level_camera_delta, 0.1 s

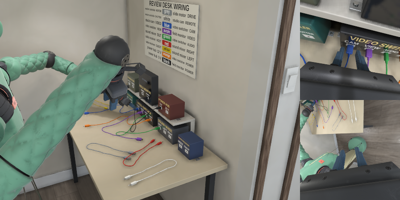R -129 344 811, -15 85 50, 51 50 -70, 30. L -127 826 1854, 64 70 32, 44 1 -90, 34. Base. Camera 890, -1 39 92, 100 1 0

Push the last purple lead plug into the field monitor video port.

R500500500 L476472473499504500500
